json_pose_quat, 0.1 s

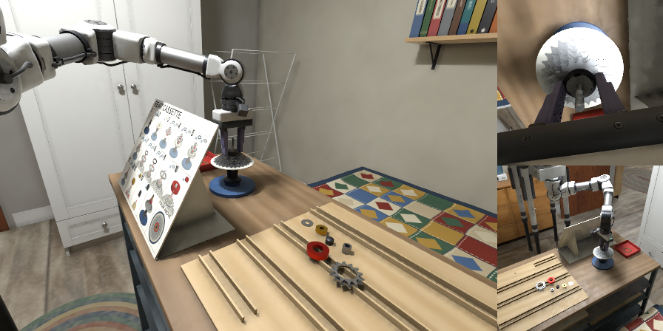R 746 61 133, 0 0 -100, -100 4 0, 43. Base. Camera 344 -548 377, 56 74 -38, 80 -60 3
{"arm": {"position": [0.746, 0.061, 0.133], "rotation": [0.003, 0.694, -0.720, 0.000], "gripper": 0.043}, "base": [0.000, 0.000, 0.000]}

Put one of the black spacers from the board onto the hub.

{"arm": {"position": [0.746, 0.061, 0.128], "rotation": [0.004, 0.694, -0.720, 0.000], "gripper": 0.033}}
